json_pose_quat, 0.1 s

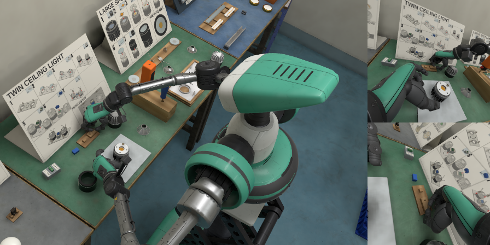R 578 68 13, 1 2 -100, 71 71 2, 1, tips 17 34 106, 18 56 108, 6 43 72, -10 40 65, -22 39 58. L 420 157 81, 11 -81 -57, -99 -13 -1, 55, tips 15 1 124, 15 -94 125, 6 -44 74, -10 -40 66, -22 -39 59. Base. Camera -48 891 1384, 20 -61 -77, -84 -51 18
{"right": {"position": [0.578, 0.068, 0.013], "rotation": [0.000, 0.383, 0.924, 0.010], "gripper": 0.001, "thumb": [0.017, 0.034, 0.106], "index": [0.018, 0.056, 0.108], "middle": [0.006, 0.043, 0.072], "ring": [-0.010, 0.040, 0.065], "little": [-0.022, 0.039, 0.058]}, "left": {"position": [0.420, 0.157, 0.081], "rotation": [0.300, 0.666, -0.586, 0.350], "gripper": 0.055, "thumb": [0.015, 0.001, 0.124], "index": [0.015, -0.094, 0.125], "middle": [0.006, -0.044, 0.074], "ring": [-0.010, -0.040, 0.066], "little": [-0.022, -0.039, 0.059]}, "base": [0.000, 0.000, 0.000]}

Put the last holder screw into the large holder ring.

{"right": {"position": [0.578, 0.068, 0.016], "gripper": 0.000, "thumb": [0.017, 0.035, 0.106], "index": [0.018, 0.055, 0.108]}, "left": {"index": [0.015, -0.093, 0.125], "little": [-0.021, -0.040, 0.059]}}
